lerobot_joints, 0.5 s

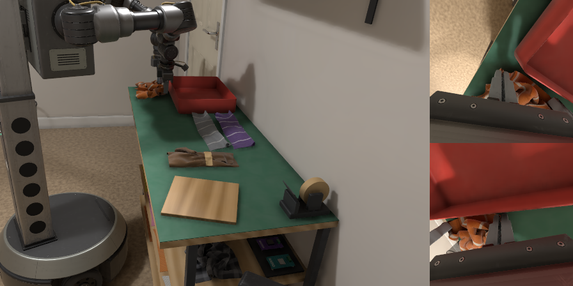R joints 95 -2 -116 84 -52 3 17, 533 47 43, 8 21 -97, -33 -92 -23, 3. L joints 99 19 -125 85 -56 13 -22, 576 188 43, -2 -6 -100, 2 -100 6, 2. Torso joints 674. Base. Camera -266 -1440 608, 54 72 -44, 82 -57 8
{"right_j1.pos": 94.6, "right_j2.pos": -1.7, "right_j3.pos": -115.7, "right_j4.pos": 83.8, "right_j5.pos": -52.1, "right_j6.pos": 3.1, "right_j7.pos": 17.2, "right_grip.pos": 2, "left_j1.pos": 98.9, "left_j2.pos": 18.9, "left_j3.pos": -124.5, "left_j4.pos": 84.8, "left_j5.pos": -56.4, "left_j6.pos": 13.4, "left_j7.pos": -21.8, "left_grip.pos": 2, "t1.pos": 674.2, "forward.pos": 0.0, "left.pos": 0.0, "turn_left.pos": 0.0}

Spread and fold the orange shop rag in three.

{"right_j1.pos": 106.6, "right_j2.pos": 1.5, "right_j3.pos": -112.8, "right_j4.pos": 97.5, "right_j5.pos": -56.8, "right_j6.pos": 4.3, "right_j7.pos": 19.7, "right_grip.pos": 0, "left_j1.pos": 110.2, "left_j2.pos": 26.4, "left_j3.pos": -120.9, "left_j4.pos": 102.7, "left_j5.pos": -56.6, "left_j6.pos": 10.5, "left_j7.pos": -20.3, "left_grip.pos": 0, "t1.pos": 674.1, "forward.pos": 0.0, "left.pos": 0.0, "turn_left.pos": 0.0}
